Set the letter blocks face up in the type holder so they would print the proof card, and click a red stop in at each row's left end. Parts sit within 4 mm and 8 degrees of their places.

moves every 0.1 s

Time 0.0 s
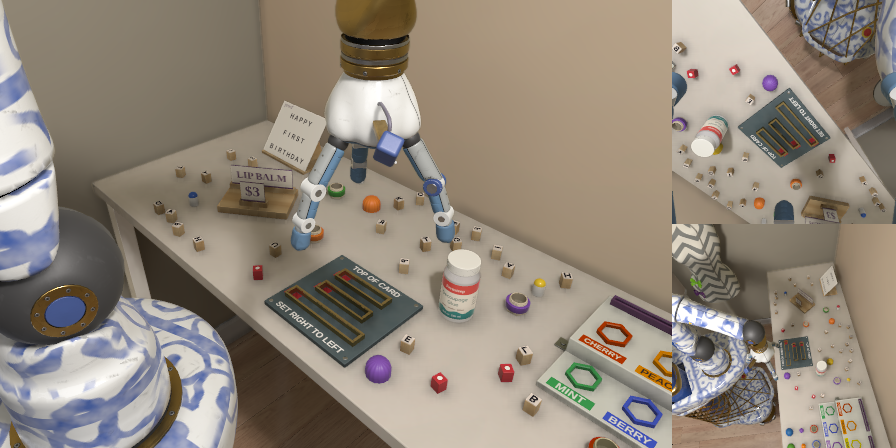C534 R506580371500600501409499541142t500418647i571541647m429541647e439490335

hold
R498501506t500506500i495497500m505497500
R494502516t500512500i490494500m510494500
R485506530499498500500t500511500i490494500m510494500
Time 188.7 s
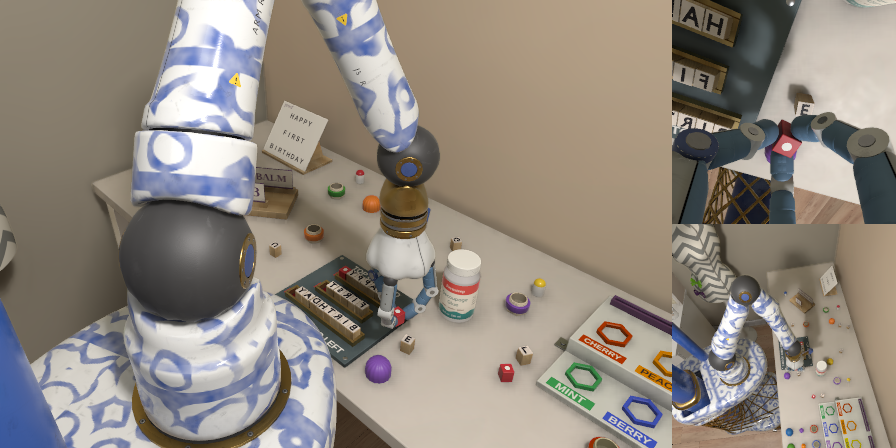C534 R517640400500600500559500419013t500487645i514506646m486506646e478507394

R456498546500493500500
R457501548500492500500
R461505544501493501500m506499498
R468508537501495501500e475512511
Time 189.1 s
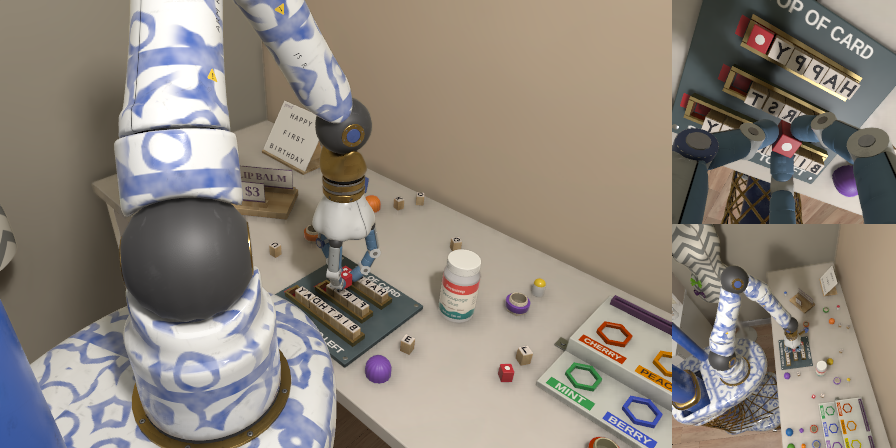C534 R499641420500600500568500426013t500487645i514506646m486506645e461510398

R478508526
R487507515
R495504507
R499502502
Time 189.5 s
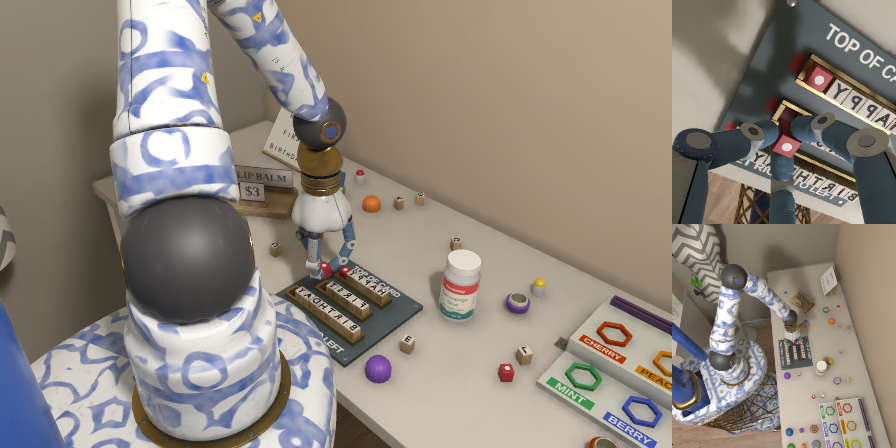C534 R493643428500600500569500428014t500487645i514506646m486506646e456514402

hold
Ri493499497
hold
hold
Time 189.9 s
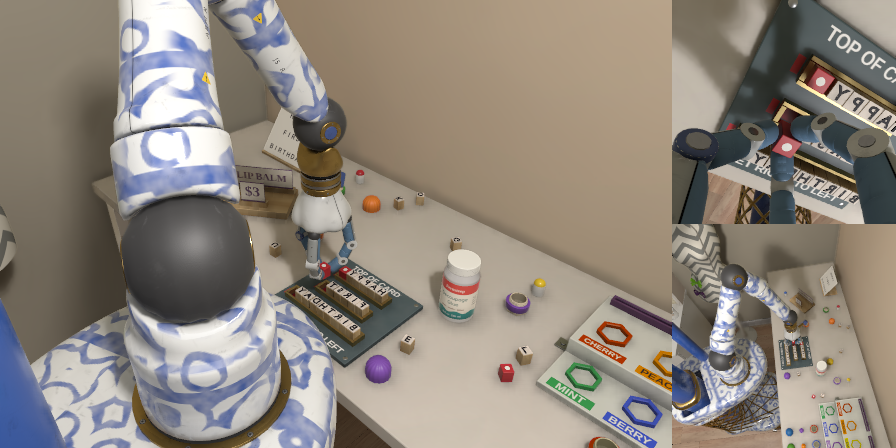C534 R492644428500600500569500428013t500487645i514507646m486506646e456514402

R500505500500499500500
R501510501
R502510499
R503507497
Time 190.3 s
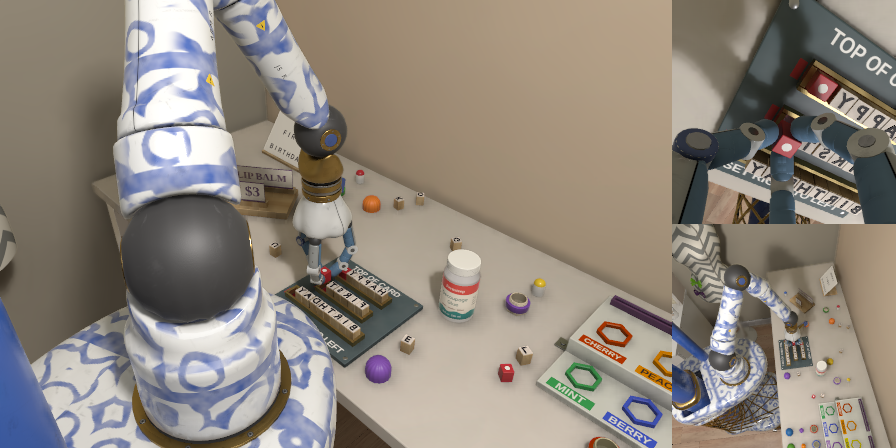C534 R493647428500600500570500428013t500487645i514507646m486506646e458516404

R503505497
R501505499
R500504500
R500503500
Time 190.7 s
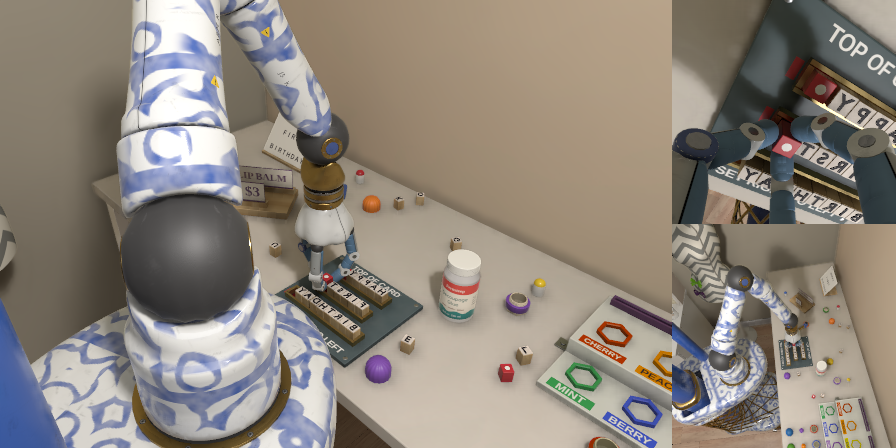C534 R493649427500600500570500428013t500487645i514507646m486506646e459517405

hold
Ri494498497
hold
hold
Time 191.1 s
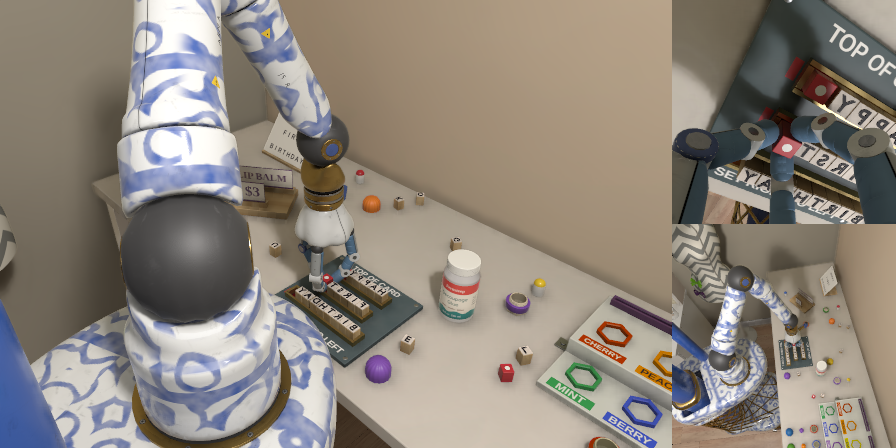C534 R493649427500600500570500428013t500487645i514507646m486506646e460517406

Ri497499499m503499499
Rt500501500i500500501m501500500
Rt500499500i501501500m499501500
Rt500498500i501501500m498501500
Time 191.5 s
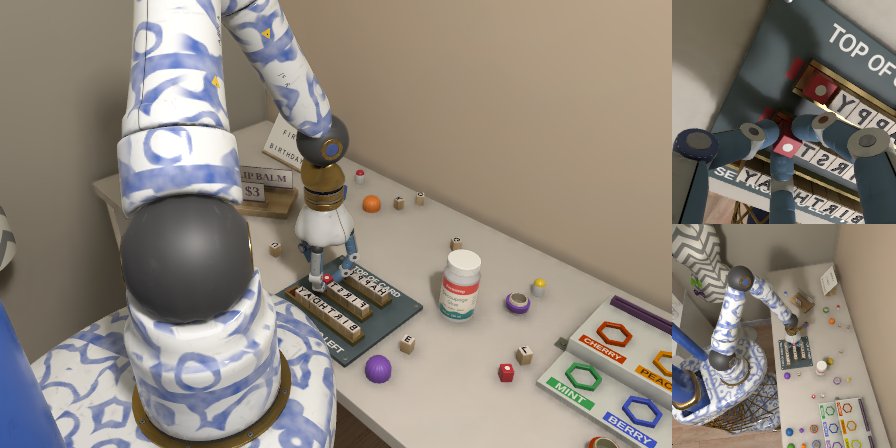C534 R493649427500600500570500428015t500487645i515507646m485507646e460517406

Rt500497500i502501499m498501500
Rt500496500i502502500m497502500
Rm498501500
Rt500497501m499502500
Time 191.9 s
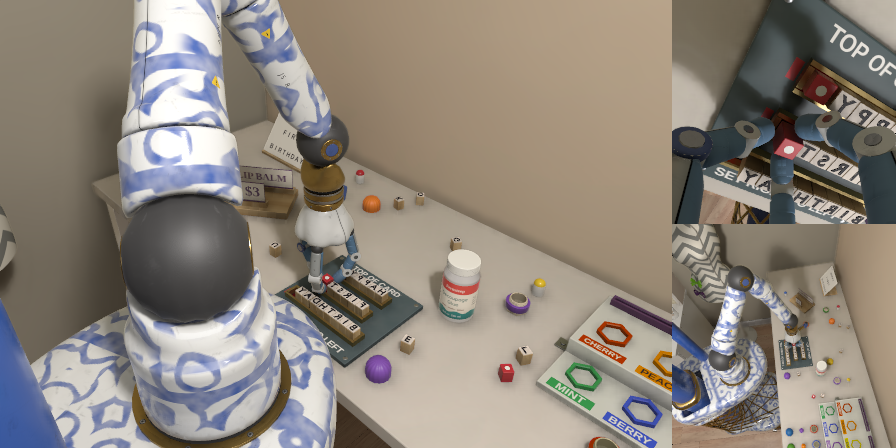C534 R493650427500600500570500428021t500483645i517509646m482508646e460517406

R500497500t500497501i501502500m499502500
R500493500t500497501
R499490501
R499488501i501501501
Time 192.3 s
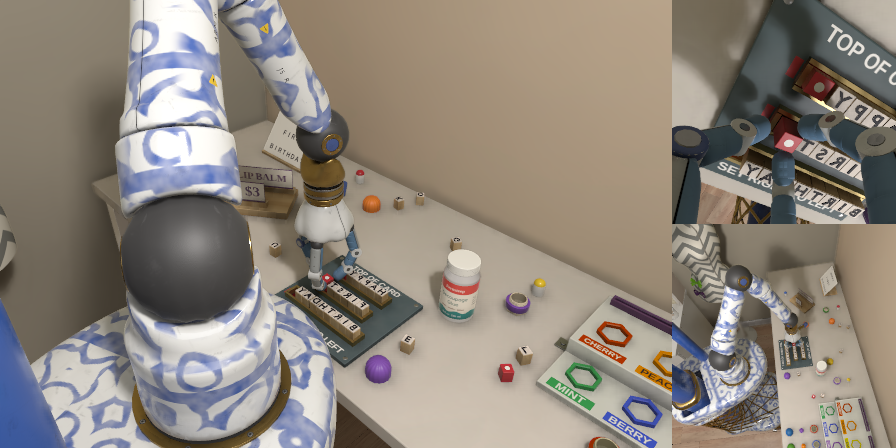C534 R493648427500600500570500428025t500480646i518510646m482510646e458515404

R498489502t500499501
R498494502
R498498502
hold
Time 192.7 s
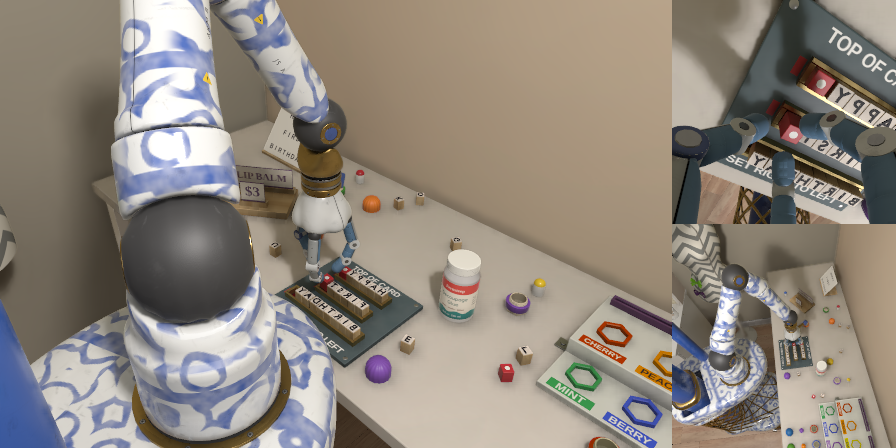C534 R492644428500600500570500428027t500479647i519511647m481510646e457514402

hold
hold
Rt500506500i495497500m504499501
hold
Rt500506499i495497499m504498500
